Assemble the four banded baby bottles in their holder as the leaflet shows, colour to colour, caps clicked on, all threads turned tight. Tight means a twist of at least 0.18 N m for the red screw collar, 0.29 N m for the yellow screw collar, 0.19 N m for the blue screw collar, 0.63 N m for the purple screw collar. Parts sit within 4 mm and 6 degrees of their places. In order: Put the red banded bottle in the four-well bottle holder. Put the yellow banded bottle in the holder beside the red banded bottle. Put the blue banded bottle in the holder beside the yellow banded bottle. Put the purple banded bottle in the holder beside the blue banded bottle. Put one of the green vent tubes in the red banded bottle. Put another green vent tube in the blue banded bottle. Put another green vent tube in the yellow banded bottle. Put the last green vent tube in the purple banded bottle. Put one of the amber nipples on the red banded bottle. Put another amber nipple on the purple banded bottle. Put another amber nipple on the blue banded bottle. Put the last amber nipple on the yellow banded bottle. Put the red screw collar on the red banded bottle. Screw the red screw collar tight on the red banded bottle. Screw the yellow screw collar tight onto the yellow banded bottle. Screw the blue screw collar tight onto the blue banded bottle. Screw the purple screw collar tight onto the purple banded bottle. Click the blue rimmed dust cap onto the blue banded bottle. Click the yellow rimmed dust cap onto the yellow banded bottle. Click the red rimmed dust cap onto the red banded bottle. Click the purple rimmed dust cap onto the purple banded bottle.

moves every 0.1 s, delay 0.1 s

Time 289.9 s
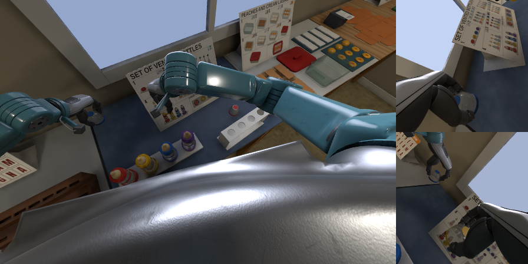C565 R470600320499600499430500571038t515520624i521572625m504573625e556576310 L401611315480598502490500400038t515480624i521427625m504427625e371561226

B456512565
R501500500 B459511562
B465509553
Lt504472492 B473507540
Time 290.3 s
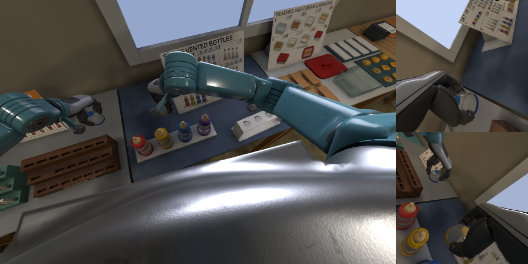C565 R470600320499600500430500571038t515520624i521572625m504573625e556576312 L402611315480598503490501400038t515480624i521427625m504427625e372561227

B484505524
hold
hold
hold
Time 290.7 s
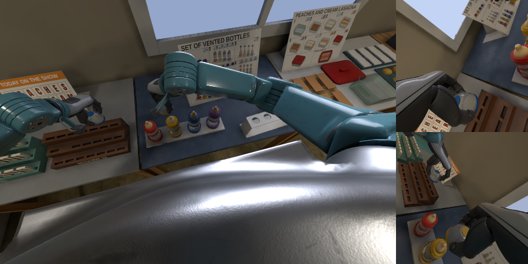C565 R470600320499600500430500571038t515520624i521572625m504573625e556576312 L402611315480598503490501400038t516480624i521427625m504428625e372561228

hold
hold
hold
Lt502473492
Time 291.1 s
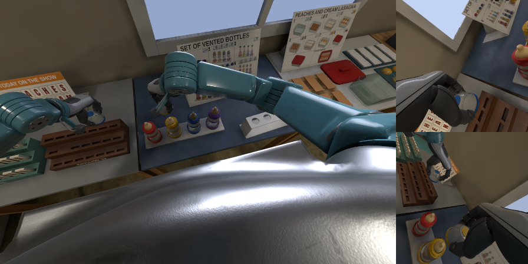C565 R470600320499600500430500571038t515520624i521572625m504573625e556576312 L402611315480598503490501400038t516480624i521427625m504428625e371561227

hold
hold
R501511498
R502524497
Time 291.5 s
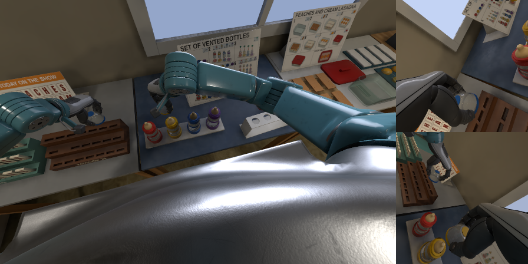C565 R470600320499600500430500571038t515520624i521572625m504573625e556576311 L402611315480598502490501400038t516480624i521427625m504428625e371561227

R502532498
R501533499
R500532500 Lt501473492
R500530501
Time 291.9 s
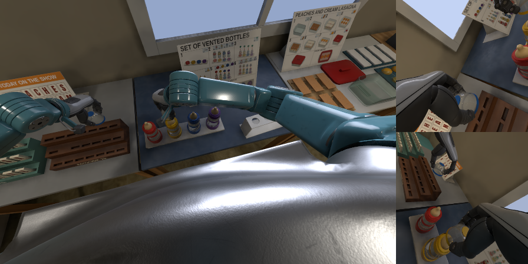C565 R470612319499600500430500571038t515520624i521572625m504573625e559581307 L402611315480598502490501400038t516480624i521427625m504428625e371561227

R500524500
R500517500
R500513500
R500511500
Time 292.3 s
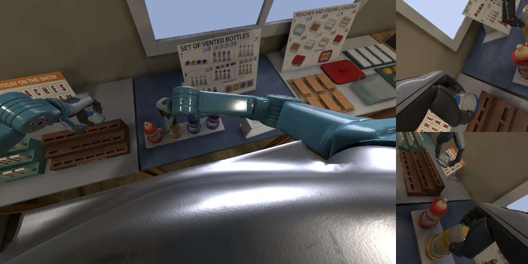C565 R470622319499600500430500571040t516519624i521573625m504574625e561585304 L402611315480598502490501400038t515480624i521427625m504427625e371561227

R500510499t501529492m501490498
R501512499
R501513499
hold
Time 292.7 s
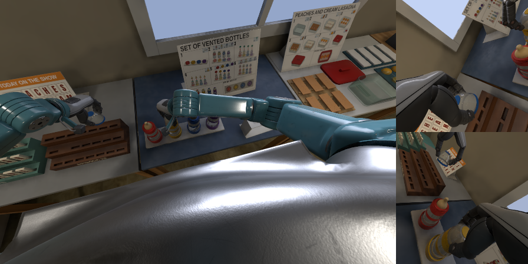C565 R470624320498600501430498571042t515517624i521573625m504574625e561586304 L401611315480598503490501400038t515480624i521427625m504427625e371561227

R501507499
R502502499e501497503
R501500499
R501499499
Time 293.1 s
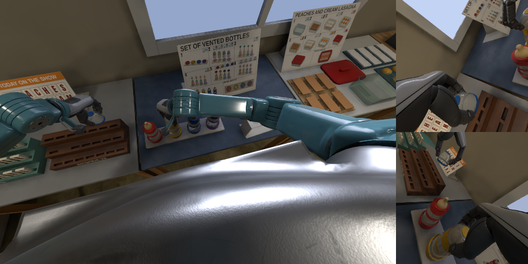C565 R470624320499600500430499571042t515517624i521574625m504575625e561585304 L402611315480598502490500400038t515480624i521427625m504427625e371561227

hold
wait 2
R500499500t501516497i499490498m500494498
Rt501500500i500499500m500499500
R500498500t500499500i500501500m500501500
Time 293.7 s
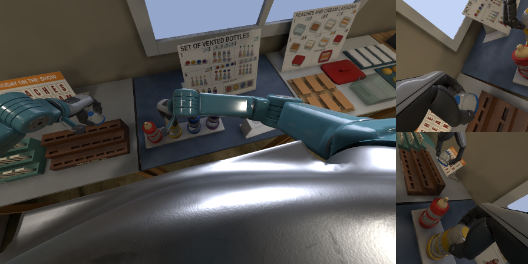C565 R470623319499600500430500571044t515516624i521574625m504575625e561585304 L402611315480598502490501400038t515480624i521427625m504427625e371561227

Rt500499500i500502500m500502500
R500498500t500499500i500502500m500503500
R500498500t500498500i500502500m500503500 L503500500
R500495501t500494500i500508500m500507500 L516499502500501500500
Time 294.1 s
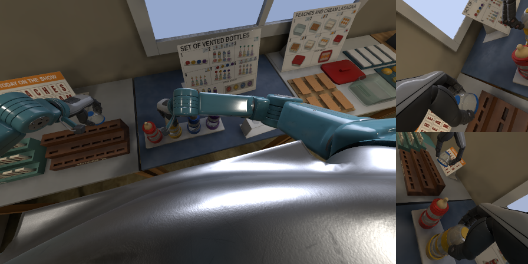C565 R471623319499600500430500571049t515514624i521577626m504578626e561585304 L402611315480598502490501400038t515480624i521427625m504427625e371561227

R501491501t500494500i500508500m500507500 L531498504500502500500
R502484501t500496500 L546497506500503500500
R505478503 L555496506500504500500
R520475512 L559496507500505500500
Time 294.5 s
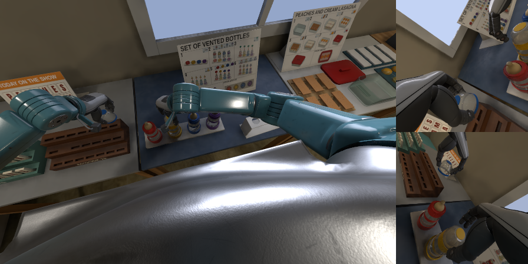C565 R471618320499600500430500571061t515508624i522584626m504585626e561584306 L416610317480598503487500401038t515480624i521427625m504427625e375566233

R536475522 L559496507500505500500
R548480529 L560496507500505500500
R553485531 L560496507500505500500e534515539
R554488532 L559496507500505500500
